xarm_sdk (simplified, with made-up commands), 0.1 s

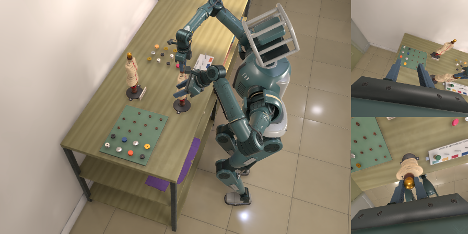R 434 -114 322, 0 0 -100, -32 -95 0, 26. L 433 258 531, 72 -13 -68, -17 -98 0, 44. Base. Camera 364 1243 1585, 5 -62 -78, -100 -8 0
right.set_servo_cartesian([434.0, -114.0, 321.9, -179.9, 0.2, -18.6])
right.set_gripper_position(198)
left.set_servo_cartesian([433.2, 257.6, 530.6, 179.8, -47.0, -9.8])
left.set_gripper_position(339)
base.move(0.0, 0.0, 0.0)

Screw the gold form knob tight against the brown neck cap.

right.set_servo_cartesian([436.1, -114.5, 321.9, -180.3, -0.1, -47.1])
right.set_gripper_position(0)
left.set_servo_cartesian([433.8, 257.5, 530.6, 179.8, -47.0, -9.8])
base.move(0.0, 0.2, 0.0)
